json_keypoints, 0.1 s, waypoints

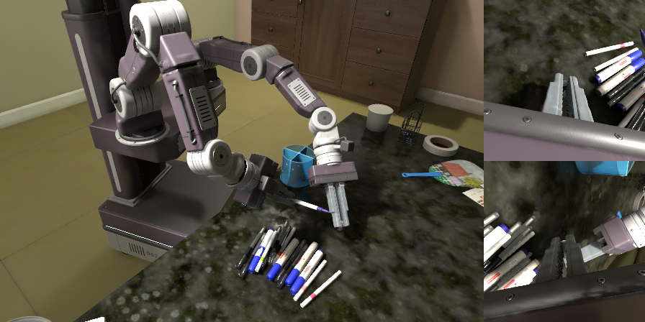R 488 -230 107, 49 55 -68, 14 72 68, 8. L 624 -209 53, 38 -65 -66, -86 -50 0, 8. Camera 601 -834 633, -29 77 -57, 93 36 0
{"right": {"points": [428.8, -295.3, 187.9, 486.2, -239.8, 97.2, 490.0, -219.5, 116.5]}, "left": {"points": [578.7, -131.2, 133.2, 611.9, -215.7, 53.5, 636.2, -201.5, 53.5]}}

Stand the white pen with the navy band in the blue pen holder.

{"right": {"points": [417.4, -292.8, 187.2, 478.7, -235.4, 100.3, 480.1, -215.5, 118.7]}, "left": {"points": [571.0, -123.7, 156.9, 607.4, -206.3, 77.2, 624.9, -196.1, 77.2]}}
